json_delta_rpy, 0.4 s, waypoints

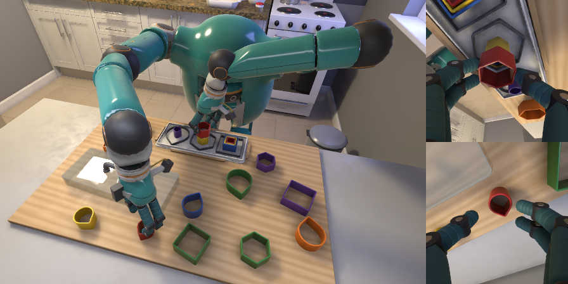R 674 -64 939, 7 -5 -100, 50 86 -1, 46, tips 0 -32 146, 12 31 147, -12 31 146. L 341 -10 948, -15 -23 -96, 86 -51 -1, 41, tips 0 29 145, 12 -29 147, -12 -29 147. Base. Camera 906 135 1424, -72 -14 -68, -23 97 4

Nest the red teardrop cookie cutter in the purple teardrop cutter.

{"right": {"position": {"x": 2.4, "y": 3.9, "z": -18.5}, "rotation": {"roll": 0.0, "pitch": 0.0, "yaw": 0.4}, "grip": 0.31, "thumb": {"thumb_x": 0.0, "thumb_y": 5.2, "thumb_z": -1.1}, "index": {"index_x": 0.0, "index_y": -4.2, "index_z": -0.5}, "middle": {"middle_x": 0.0, "middle_y": -4.2, "middle_z": -0.5}}, "left": {"position": {"x": 0.9, "y": 0.7, "z": -17.7}, "rotation": {"roll": 0.0, "pitch": 0.0, "yaw": 0.5}, "grip": 0.21, "thumb": {"thumb_x": 0.0, "thumb_y": -5.1, "thumb_z": -1.6}, "index": {"index_x": 0.0, "index_y": 3.1, "index_z": -1.0}, "middle": {"middle_x": 0.0, "middle_y": 3.8, "middle_z": -0.7}}, "base": {"forward": 0.1, "left": 0.1, "turn_left": 0.0}}
